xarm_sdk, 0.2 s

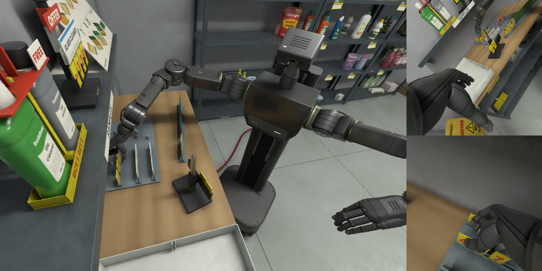R 664 -390 982, 26 32 -91, 78 -63 0, 26, tips 13 20 104, 20 59 106, 6 59 105, -8 34 55, -18 32 50. L 482 340 1148, 1 0 -100, -55 84 0, 81, tips 13 10 103, 18 -89 104, 3 -90 105, -11 -90 102, -24 -88 86. Base. Camera 885 118 1609, -61 -37 -70, -58 81 7
right.set_servo_cartesian([664.4, -390.4, 981.7, -179.8, -24.3, 50.9])
right.set_gripper_position(271)
right.move_thumb(12.6, 20.3, 104.1)
right.move_index(20.2, 58.6, 105.5)
right.move_middle(5.7, 58.5, 104.9)
right.move_ring(-8.0, 33.9, 55.3)
right.move_little(-18.1, 32.5, 50.3)
left.set_servo_cartesian([482.2, 340.0, 1147.6, 180.0, 0.4, -147.0])
left.set_gripper_position(850)
left.move_thumb(12.7, 10.4, 103.3)
left.move_index(17.7, -89.0, 104.3)
left.move_middle(3.3, -89.5, 105.2)
left.move_ring(-10.5, -90.1, 102.1)
left.move_little(-23.6, -87.9, 85.7)
base.move(0.0, 0.0, 0.0)

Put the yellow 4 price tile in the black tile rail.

right.set_servo_cartesian([676.5, -398.6, 949.3, -180.4, -25.1, 50.8])
right.set_gripper_position(270)
right.move_thumb(12.6, 20.1, 104.1)
right.move_middle(5.7, 58.2, 104.9)
right.move_ring(-8.0, 33.9, 54.8)
right.move_little(-18.0, 32.5, 49.5)
left.set_servo_cartesian([482.3, 340.0, 1147.5, 180.0, 0.3, -147.0])
base.move(0.1, 0.0, 0.0)
